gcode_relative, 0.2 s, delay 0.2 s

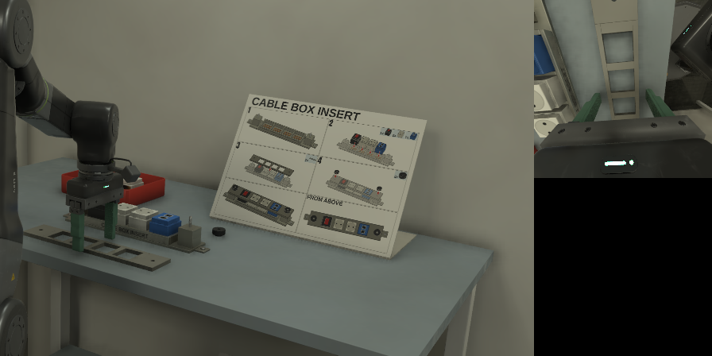R 284 310 870, 0 0 -100, -77 -64 0, 81. Base. Camera 30 -1039 1352, 40 89 -24, 92 -39 8

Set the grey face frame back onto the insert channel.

G4 P0
